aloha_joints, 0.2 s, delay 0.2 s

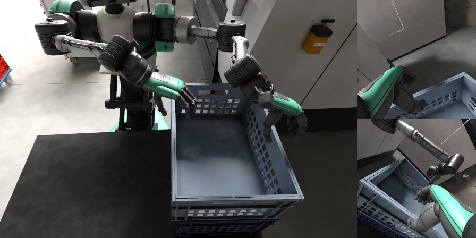R joints 118 -13 -85 40 125 -60 -43, 535 262 1116, 14 20 -97, -5 98 19, 52, tips 15 14 125, 21 81 125, 4 81 126, -13 82 121, -27 83 109. L joints 123 56 -99 69 47 -98 101, 613 547 1111, 30 19 -94, 7 -98 -18, 53, tips 15 -13 124, 21 -81 125, 4 -81 126, -13 -81 122, -27 -83 109. Torso joints 204. Camera 934 262 1553, -64 1 -77, -2 100 3
[2.148, 0.985, -1.725, 1.207, 0.828, -1.707, 1.768, 0.55, 0.015, -0.013, 0.124, 0.021, -0.081, 0.125, 0.004, -0.081, 0.126, -0.013, -0.081, 0.122, -0.027, -0.083, 0.109, 2.055, -0.231, -1.482, 0.705, 2.176, -1.056, -0.745, 0.54, 0.015, 0.014, 0.125, 0.021, 0.081, 0.125, 0.004, 0.081, 0.126, -0.013, 0.082, 0.121, -0.027, 0.083, 0.109, 0.204]

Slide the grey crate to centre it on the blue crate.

[2.060, 1.038, -1.727, 1.302, 0.810, -1.669, 1.872, 0.40, 0.015, -0.020, 0.124, 0.021, -0.073, 0.125, 0.004, -0.071, 0.126, -0.013, -0.073, 0.122, -0.027, -0.073, 0.109, 1.985, -0.181, -1.546, 0.831, 2.153, -0.943, -0.728, 0.39, 0.015, 0.021, 0.125, 0.021, 0.072, 0.125, 0.004, 0.072, 0.126, -0.013, 0.073, 0.121, -0.028, 0.073, 0.109, 0.202]
